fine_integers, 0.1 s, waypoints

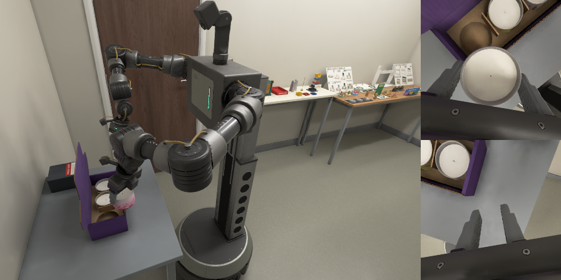R 507 -147 981, 30 15 -94, 44 -90 0, 30. L 533 181 988, 18 -28 -94, -82 -57 1, 79. Base. Camera 560 874 1608, -42 -75 -51, -89 46 6
50658,-14685,98146,-29414,-6762,-5083,3013,53254,18141,98766,26057,-13702,4404,7911,0,0,0

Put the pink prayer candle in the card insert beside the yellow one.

50699,-14629,98191,-29367,-6878,-5118,3013,57714,16126,98286,24984,-15252,4347,6887,0,0,-5
